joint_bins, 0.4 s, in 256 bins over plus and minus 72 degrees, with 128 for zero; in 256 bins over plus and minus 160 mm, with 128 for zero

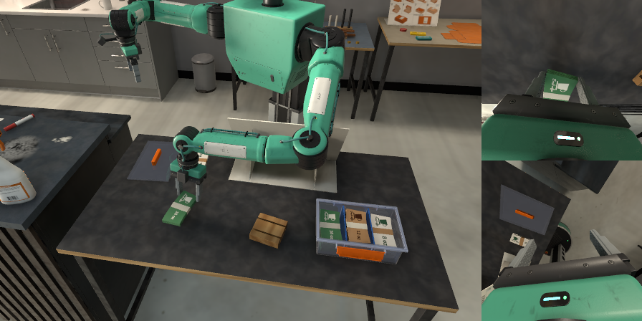R joints 92 83 -81 125 -84 99 -115, 423 -418 323, 0 -1 -100, -39 -92 1, 110. L joints 66 25 -82 91 58 -86 83, 622 79 93, 17 4 -98, -29 96 -1, 63. Torso joints 788. Base. Camera 1097 734 893, -58 -51 -64, -64 77 -2

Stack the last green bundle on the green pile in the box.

128 128 128 128 128 128 128 255 124 156 132 155 135 126 132 132 129 128 128 128
